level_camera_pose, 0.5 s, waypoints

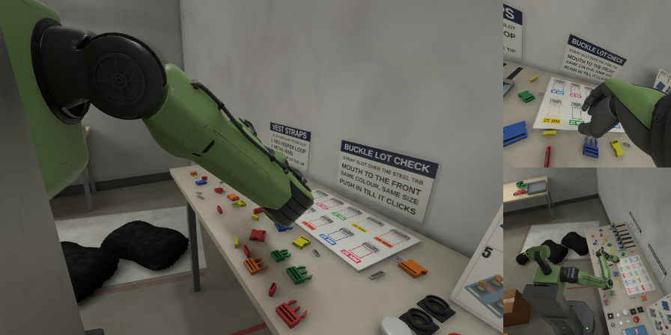R 82 297 764, 14 97 21, 98 -17 10, 24, tips 15 27 124, 23 66 125, 6 67 125, -10 40 66. Base. Camera 439, 0 32 95, 100 -1 0
R521574441514597521598483510024t500500500i500500500m500500500r500500500 B500500500

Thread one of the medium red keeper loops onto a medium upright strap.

R520574441514597521598483510024i500500501 B437492657
